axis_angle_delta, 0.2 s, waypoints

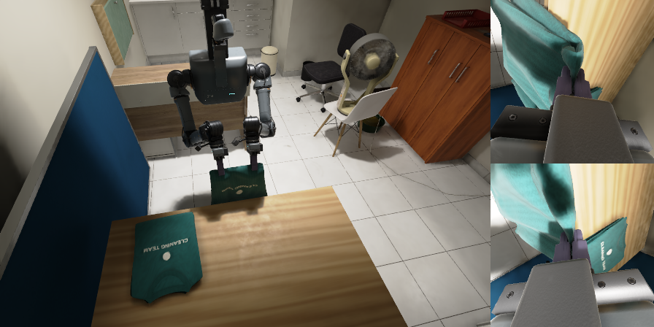R 626 -79 974, 58 3 -81, 81 0 58, 7. L 624 81 973, 57 -4 -82, 82 0 57, 8. Base. Camera 1348 -114 1838, -65 14 -75, 19 98 1

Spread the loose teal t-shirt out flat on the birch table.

right position: 0.2 0.0 0.1; gripper: 0.0
left position: 0.2 0.0 0.1; rotation: 0.31 0.84 -0.44 0.1; gripper: 0.0
base: 4.9 0.0 0.0
